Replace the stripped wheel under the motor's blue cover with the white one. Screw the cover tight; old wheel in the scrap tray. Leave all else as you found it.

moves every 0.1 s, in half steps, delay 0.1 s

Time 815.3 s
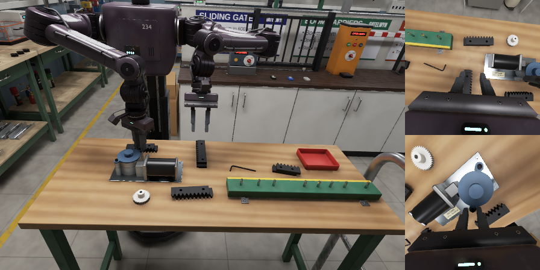C533 R451630425500600500427500569019e384534444 L504609424500593462400499499035e565546488

R499500501500610500500e506500500
R500498503500608500500e506500500
R497498503500608500500e503504500
R497500503500610500500e503504500
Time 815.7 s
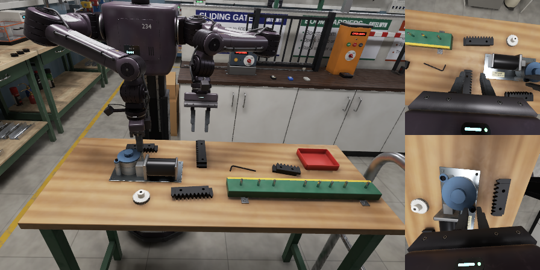C533 R451630425500600500492500600019e384533444 L504609424500593462400499499035e565546488

R497498503500610500500e503500500
R499498501500608500500e506502500
R499498501501606499481e499508499
R497500503500598497500
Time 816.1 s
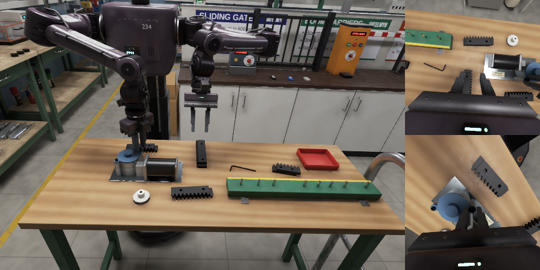C533 R451630425500600500575500566019e384534444 L504609424500593462400499499035e565546488

R497500503500582500500e501516499
R497500503500548500500
hold
R497498503500502500500
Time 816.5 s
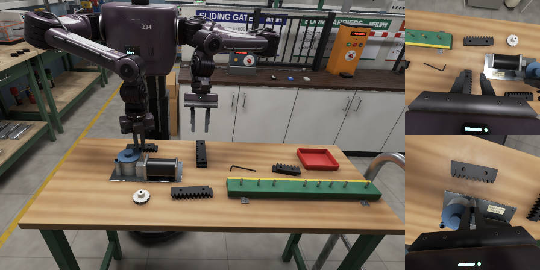C533 R450631425500600500595500532009e383536443 L504609424500593462400499499035e565546488

hold
hold
hold
R499498501500466500500
R499498501500428500500
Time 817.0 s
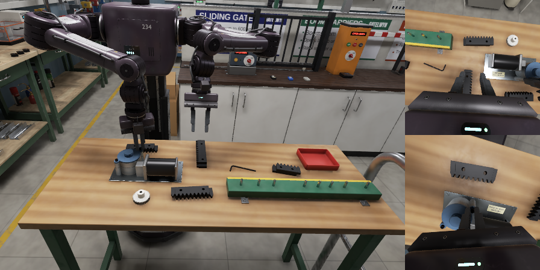C533 R450631425500600500595500532009e383536443 L504609424500593462400499499035e565546488

R499498501500408500500
R499498501499398499500e514466505
R499498501499392499500
R497498503499390501500
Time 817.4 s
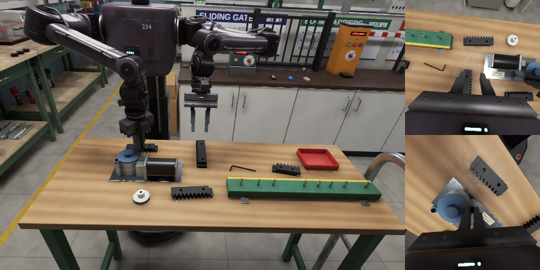C533 R450631425501600500556500583009e385531444 L504609424500593462400499499035e565546488

R497498503499390501500
R497498503500392500500e517470508
R497498503500392500500
R497498503497390500500
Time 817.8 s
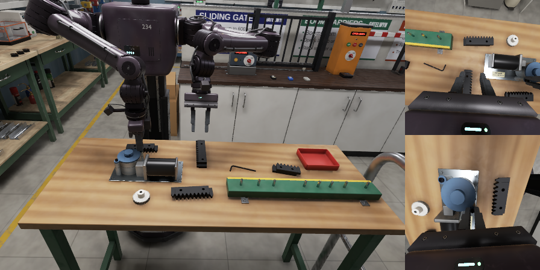C533 R450630425500600500476500597009e388524446 L504609423500593462400499499035e565546488

R497498503497390500500e526466513
R497498503500392500500
R497498503500392500500
R497498503500392500500e519484509
